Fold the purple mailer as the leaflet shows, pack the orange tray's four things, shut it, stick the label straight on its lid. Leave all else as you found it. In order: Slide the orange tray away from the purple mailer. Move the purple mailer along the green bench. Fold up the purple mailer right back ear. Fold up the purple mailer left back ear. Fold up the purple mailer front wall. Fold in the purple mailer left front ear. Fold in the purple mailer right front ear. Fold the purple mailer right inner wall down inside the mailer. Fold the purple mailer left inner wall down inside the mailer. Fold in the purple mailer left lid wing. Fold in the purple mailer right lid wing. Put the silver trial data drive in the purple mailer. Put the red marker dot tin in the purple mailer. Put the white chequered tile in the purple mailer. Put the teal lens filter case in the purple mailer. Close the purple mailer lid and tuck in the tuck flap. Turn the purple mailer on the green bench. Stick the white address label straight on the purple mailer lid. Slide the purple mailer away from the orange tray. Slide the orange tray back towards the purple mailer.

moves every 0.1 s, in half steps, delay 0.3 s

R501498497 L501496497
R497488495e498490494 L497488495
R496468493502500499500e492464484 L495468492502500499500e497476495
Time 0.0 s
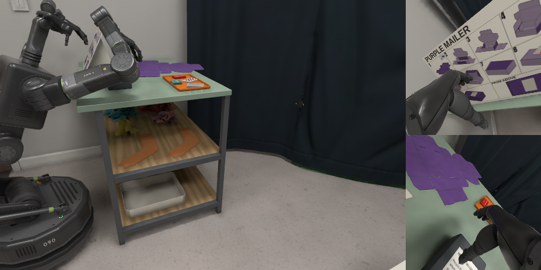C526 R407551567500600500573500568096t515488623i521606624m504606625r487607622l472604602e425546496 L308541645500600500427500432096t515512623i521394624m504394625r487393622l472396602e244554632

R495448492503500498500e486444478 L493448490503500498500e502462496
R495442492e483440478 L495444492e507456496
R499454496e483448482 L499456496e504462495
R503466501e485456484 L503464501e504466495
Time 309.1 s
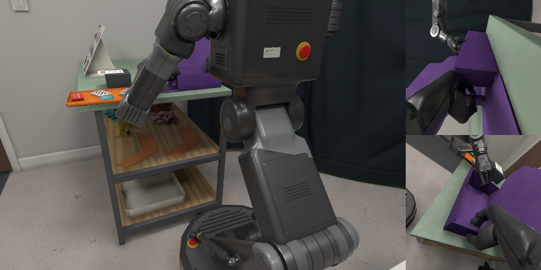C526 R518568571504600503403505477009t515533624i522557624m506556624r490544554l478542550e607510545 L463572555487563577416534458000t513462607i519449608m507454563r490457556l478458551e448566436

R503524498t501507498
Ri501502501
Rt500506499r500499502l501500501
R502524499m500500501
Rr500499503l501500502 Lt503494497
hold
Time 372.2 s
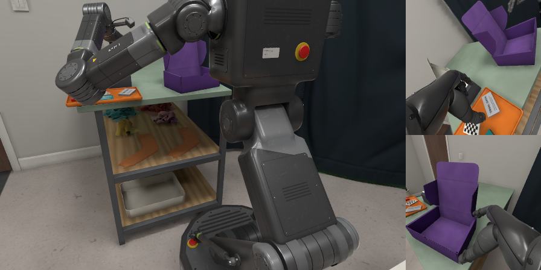C526 R523544573446578469433482572096t515488623i524604625m506607625r490540566l479539559e636505536 L421543510502598517491517402052t515499624i515408625m506457574r490460566l479461559e422540413

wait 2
Li501498500m500500502
Lt500504500i503494500m499498517
Lt500509500i506493501m499478541
Lt500512499i506489499m500455546
Li506492499m501446533
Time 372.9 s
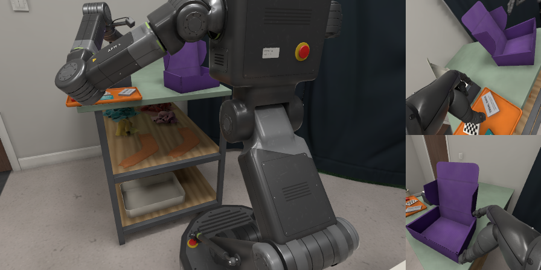C526 R523544573446578469433482572096t515488623i524604625m506607625r490540566l479539559e636505535 L421542509502599517491517402052t515499624i515407625m506457574r490460566l479461559e422540412

hold
Lm501476501
Lt500501500
Lm500494499
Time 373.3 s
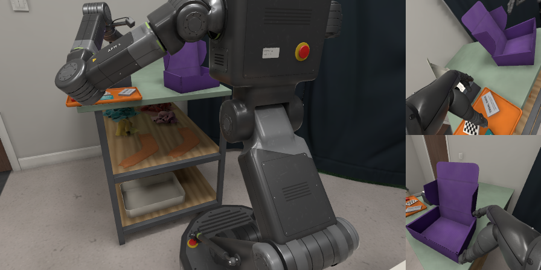C526 R523544573446578469433482572096t515488623i524604625m506607625r490540566l479539559e636505535 L421542509502599517491517402089t515511623i522396625m505417624r490460566l479461559e422540412

hold
hold
hold
hold
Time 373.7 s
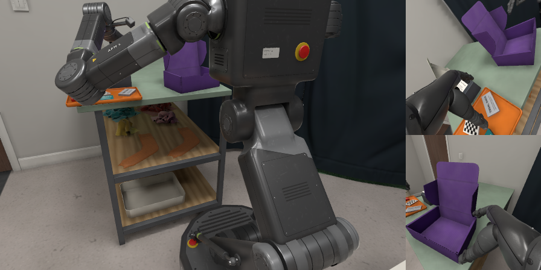C526 R523544573446578469433482572096t515488623i524604625m506607625r490540566l479539559e636505535 L421542509502598517491517402096t515512623i524394624m506394626r490460566l479461559e422540412

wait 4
R529494519504494492500 L498508508496470498500
R557490539511488483500 L495520518494442494500
R562486543517478472500 L495522522494430494500e510520529
R550488536524470460500 L495522522495428496500e514524546
R543488532527466454500 L494524520493426497500
R538490528526468456500 L493526519492428496500t500495501i500506501m500503499
